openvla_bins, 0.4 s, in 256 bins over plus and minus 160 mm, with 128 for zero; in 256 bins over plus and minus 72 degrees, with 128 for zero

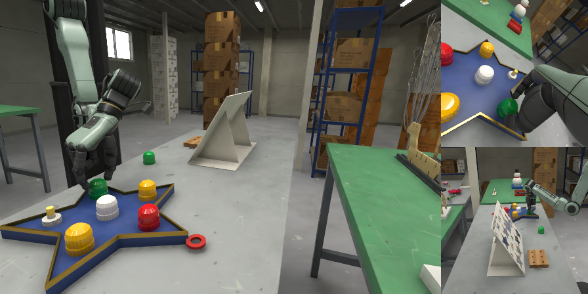R -315 81 616, -3 96 28, -51 23 -83, 26, tips 17 26 148, 20 87 150, 8 54 75, -13 52 68. Base. Camera 330, 3 -96 -28

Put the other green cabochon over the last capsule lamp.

136 88 166 129 114 124 86 129 122 128 128 135 128 128 128 135 128 127 134 128 128 128
